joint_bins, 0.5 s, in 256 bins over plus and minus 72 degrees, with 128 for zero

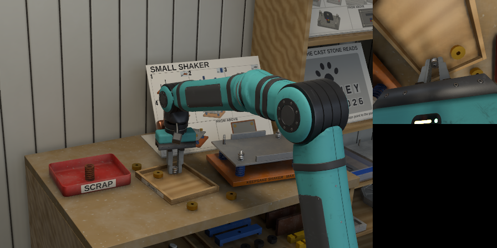R joints 14 15 94 1 71 14, 778 -173 21, 0 0 -100, 48 88 0, 17. Camera -315 905 762, 65 -67 -36, -71 -71 3

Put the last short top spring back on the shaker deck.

130 127 124 128 133 126 0
